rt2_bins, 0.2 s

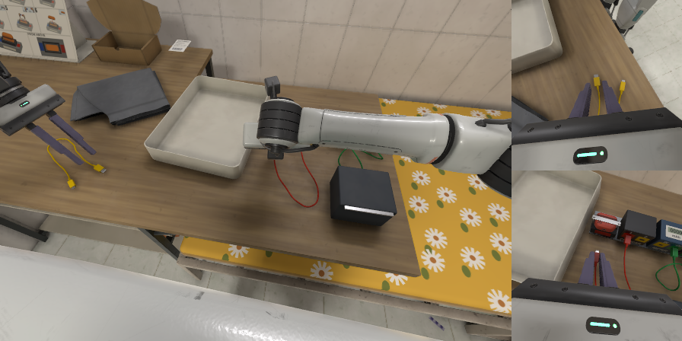R 535 40 57, 57 6 -82, 13 -99 2, 12. L 416 526 47, -15 -49 -86, -96 29 0, 28. Base. Head 11 54. Camera 141 14 492, 57 11 -81, 19 -98 0

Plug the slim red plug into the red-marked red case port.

0 153 127 125 131 123 111 255 128 128 128 128 128 128 200 128 128 128 128 128
